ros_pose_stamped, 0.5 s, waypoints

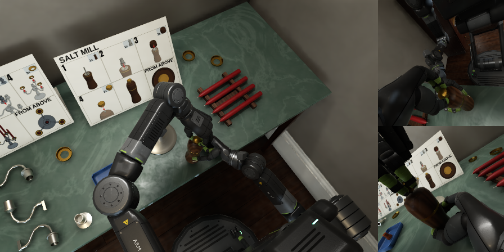R 437 -55 61, 32 88 -34, 94 -34 0, 38, tips 16 20 124, 23 72 125, 7 74 125, -10 43 56, -22 42 51. L 438 -55 177, 0 0 -100, 80 60 0, 17, tips 15 -31 124, 23 -64 126, 6 -62 125, -10 -43 56, -22 -41 51. Base. Camera 170 187 1055, 33 -25 -91, -50 -86 6
right_pose: {position: {x: 0.4366, y: -0.0551, z: 0.0615}, orientation: {x: -0.671, y: -0.468, z: -0.471, w: 0.330}}
right_gripper: {position: 0.0377}
right_thumb: {thumb_x: 0.0156, thumb_y: 0.0204, thumb_z: 0.1243}
right_index: {index_x: 0.0234, index_y: 0.0723, index_z: 0.1253}
right_middle: {middle_x: 0.0065, middle_y: 0.0738, middle_z: 0.1255}
right_ring: {ring_x: -0.0103, ring_y: 0.0431, ring_z: 0.0561}
right_little: {little_x: -0.0222, little_y: 0.0421, little_z: 0.0510}
left_pose: {position: {x: 0.4377, y: -0.0552, z: 0.1768}, orientation: {x: 0.449, y: 0.894, z: -0.002, w: 0.002}}
left_gripper: {position: 0.0172}
left_thumb: {thumb_x: 0.0153, thumb_y: -0.0307, thumb_z: 0.1244}
left_index: {index_x: 0.0233, index_y: -0.0639, index_z: 0.1256}
left_middle: {middle_x: 0.0057, middle_y: -0.0619, middle_z: 0.1246}
left_ring: {ring_x: -0.0100, ring_y: -0.0434, ring_z: 0.0558}
left_little: {little_x: -0.0217, little_y: -0.0415, little_z: 0.0510}
base: {forward: 0.0000, left: 0.0000, turn_left: 0.000}

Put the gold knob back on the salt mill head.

right_pose: {position: {x: 0.4368, y: -0.0552, z: 0.0614}, orientation: {x: -0.670, y: -0.469, z: -0.472, w: 0.330}}
right_gripper: {position: 0.0232}
right_thumb: {thumb_x: 0.0191, thumb_y: 0.0561, thumb_z: 0.1123}
right_index: {index_x: 0.0215, index_y: 0.0533, index_z: 0.1195}
right_middle: {middle_x: 0.0059, middle_y: 0.0586, middle_z: 0.1210}
right_ring: {ring_x: -0.0106, ring_y: 0.0425, ring_z: 0.0556}
right_little: {little_x: -0.0218, little_y: 0.0421, little_z: 0.0511}
left_pose: {position: {x: 0.4375, y: -0.0552, z: 0.1758}, orientation: {x: 0.349, y: 0.937, z: 0.001, w: -0.001}}
left_gripper: {position: 0.0230}
left_thumb: {thumb_x: 0.0154, thumb_y: -0.0273, thumb_z: 0.1248}
left_index: {index_x: 0.0235, index_y: -0.0675, index_z: 0.1257}
left_middle: {middle_x: 0.0057, middle_y: -0.0654, middle_z: 0.1249}
left_ring: {ring_x: -0.0101, ring_y: -0.0437, ring_z: 0.0554}
left_little: {little_x: -0.0213, little_y: -0.0415, little_z: 0.0510}
